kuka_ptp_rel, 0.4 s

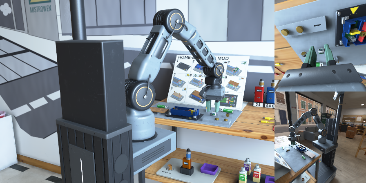R joints 16 25 111 1 43 -27, 472 -120 897, 3 0 -100, -17 99 0, 27. Torso joints 468. Base. Camera -756 -711 1281, 74 64 -21, 65 -76 -3

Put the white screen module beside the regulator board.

PTP_REL {A1 -0.01, A2 0.38, A3 0.28, A4 0.14, A5 -0.88, A6 -0.10}
